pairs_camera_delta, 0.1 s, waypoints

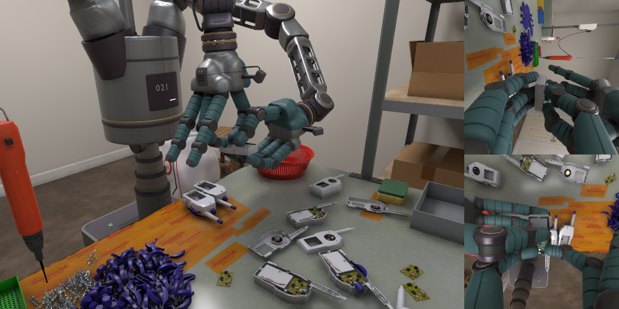R -9 -28 792, 8 94 34, -62 31 -72, 11, tips 0 -21 208, 37 164 207, 0 18 210, -37 161 210. L 30 -20 777, -72 39 -57, -14 -89 -43, 2, tips 0 20 231, 37 -18 234, 0 -11 234, -37 -22 235. Camera 415, -2 -94 -35

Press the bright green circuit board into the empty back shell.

R: position x=+0 y=+0 z=+0 rotation rx=+0.4 ry=+0.4 rz=+0.6 grip=+3 thumb thumb_x=+0 thumb_y=-2 thumb_z=+2 index index_x=+0 index_y=-1 index_z=+0 middle middle_x=+0 middle_y=+2 middle_z=+3 ring ring_x=+0 ring_y=+4 ring_z=-4 | L: position x=+0 y=+0 z=+0 rotation rx=+0.5 ry=-0.2 rz=+0.3 grip=-2 thumb thumb_x=+0 thumb_y=-22 thumb_z=-11 index index_x=+0 index_y=+14 index_z=-5 middle middle_x=+0 middle_y=+12 middle_z=-6 ring ring_x=+0 ring_y=+19 ring_z=-7
